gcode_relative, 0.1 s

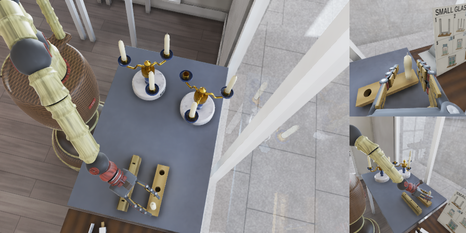R 683 -332 112, 81 -14 -57, -17 -99 1, 57. Camera 762 -411 1247, -11 38 -92, 92 39 5

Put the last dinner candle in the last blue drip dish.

G91 G1 X1.1 Y0.4 Z0.2 A0.0 B0.0 C0.0 S31.3
